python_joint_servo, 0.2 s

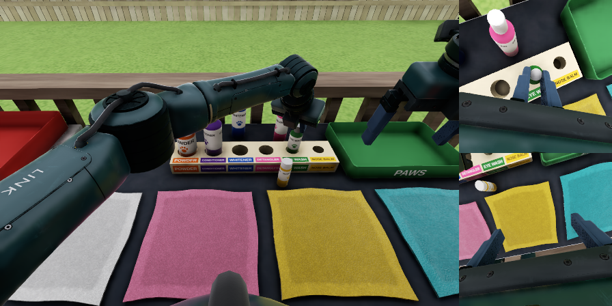R joints 81 62 -52 117 92 -113 52, 405 -293 252, 17 0 -98, -1 -100 0, 110. L joints 89 -17 -90 40 75 -60 27, 609 -186 129, 43 -30 -85, -56 -83 0, 17. Torso joints 343. Base. Head 0 42. Camera 113 0 477, 74 0 -67, 0 -100 0
right.servo_j([1.422, 1.090, -0.899, 2.039, 1.608, -1.979, 0.914])
right.gripper.move(0.110)
left.servo_j([1.547, -0.305, -1.575, 0.696, 1.315, -1.051, 0.466])
left.gripper.move(0.017)
torso.move(0.343)
base.move(0.000, 0.000, 0.000)
head.move(-0.001, 0.732)

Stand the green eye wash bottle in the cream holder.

right.servo_j([1.410, 1.094, -0.898, 2.044, 1.601, -1.970, 0.912])
left.servo_j([1.530, -0.306, -1.586, 0.693, 1.309, -1.036, 0.469])
left.gripper.move(0.014)
torso.move(0.347)
head.move(-0.004, 0.733)
